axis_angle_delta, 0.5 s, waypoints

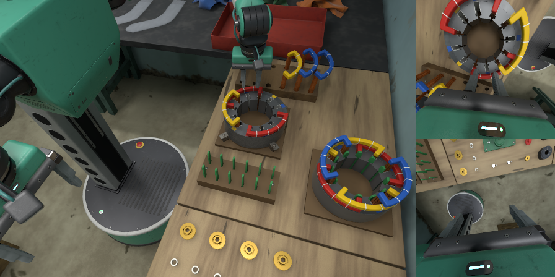R 372 -397 361, 0 0 -100, 0 -100 0, 110. L 552 181 148, -1 0 -100, -98 -21 1, 32. Base. Camera 679 -437 729, -26 53 -81, 94 32 -9

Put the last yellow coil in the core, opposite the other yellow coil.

right position: 0.0 0.0 0.0; rotation: -0.71 -0.70 -0.11 0.1
left position: 11.6 15.8 -0.1; rotation: -0.01 -0.04 -1.00 10.4
base: 0.0 0.0 0.0
